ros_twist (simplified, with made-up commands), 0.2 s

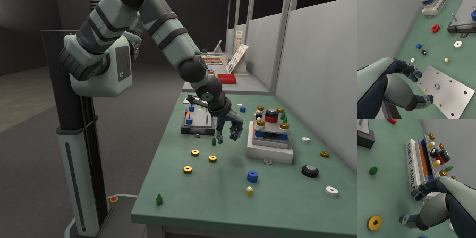R 537 -236 931, 0 0 -100, 79 62 0, 40, tips 13 13 104, 20 66 105, 5 66 105, -9 34 55. L 374 389 1015, 1 -1 -100, -94 34 -1, 38, tips 13 -14 105, 20 -64 106, 5 -65 105, -8 -34 55. Base. Camera 459 -885 1248, -11 92 -37, 99 12 1

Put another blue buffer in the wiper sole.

right_twist: {linear: {x: 0.129, y: -0.189, z: -0.038}, angular: {x: 0.00, y: -0.01, z: -0.04}}
right_gripper: {position: 0.040}
right_thumb: {thumb_x: 0.000, thumb_y: 0.000, thumb_z: 0.000}
right_index: {index_x: 0.000, index_y: 0.000, index_z: 0.000}
right_middle: {middle_x: 0.000, middle_y: 0.000, middle_z: 0.000}
right_ring: {ring_x: 0.000, ring_y: 0.000, ring_z: 0.000}
left_twist: {linear: {x: 0.000, y: 0.000, z: 0.000}, angular: {x: 0.00, y: 0.00, z: 0.00}}
left_gripper: {position: 0.039}
left_thumb: {thumb_x: 0.000, thumb_y: 0.000, thumb_z: 0.000}
left_index: {index_x: 0.000, index_y: 0.000, index_z: 0.000}
left_middle: {middle_x: 0.000, middle_y: 0.000, middle_z: 0.000}
left_ring: {ring_x: 0.000, ring_y: 0.000, ring_z: 0.000}
cmd_vel: {linear: {x: 0.000, y: 0.000}, angular: {z: 0.00}}
